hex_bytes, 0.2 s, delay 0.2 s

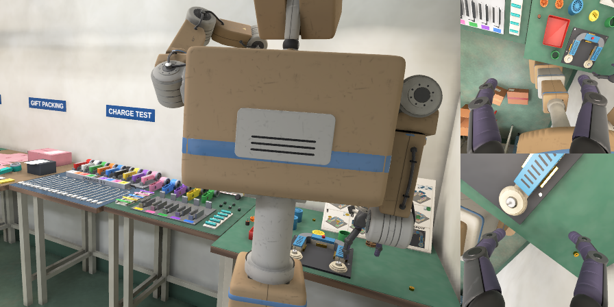R 463 478 942, 0 100 0, 96 0 29, 103, tips 0 -60 146, 0 60 147. L 71 100 1142, 0 100 0, 99 0 -15, 126, tips 0 75 146, 0 -74 147. Base. Camera 558, 1 18 98, 100 -7 0

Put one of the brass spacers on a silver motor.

69F9AB82E8008008006358008418018007A57D97FF8047FF800800800000800800800800800800800800800
